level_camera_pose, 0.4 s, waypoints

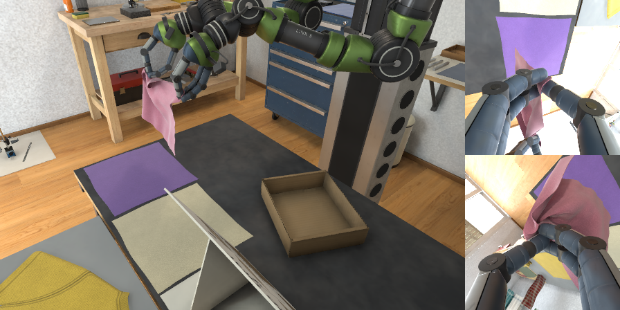R -226 346 892, -52 79 -32, 85 52 -8, 0, tips 0 0 142, 12 4 146, -12 7 146. L -119 346 750, -46 89 -8, -72 -42 -56, 0, tips 0 3 145, 12 -3 146, -12 -6 149. Base. Camera 617, 1 58 82, 100 -1 0
R443587473448579468585552492000t500500500i500500500m500500500 L470587437454589492428458444000t500500500i500500500m500500500 B500500500

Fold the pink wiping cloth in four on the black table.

R445587472448579468585553492000t500510494i500487494m500486493 L471586437455589492428458444000t500481489i500516492m500519490
